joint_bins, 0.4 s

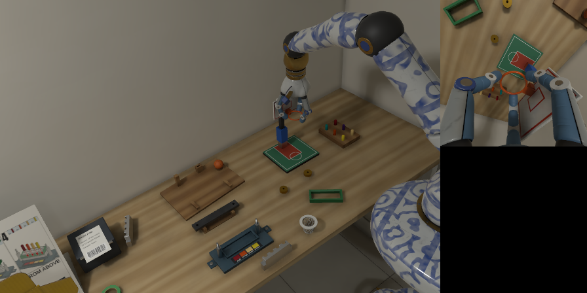R joints 0 37 -19 85 14 58 -6, 582 -117 202, 4 -1 -100, 96 -29 4, 47, tips 0 -32 147, 27 16 146, -27 15 147. Torso joints 575. Base. Camera -29 798 1002, 57 -52 -63, -75 -64 -15

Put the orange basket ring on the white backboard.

127 122 127 128 126 134 130 95 128 124 128 132 130 128 124 130 128 128 128 128 128
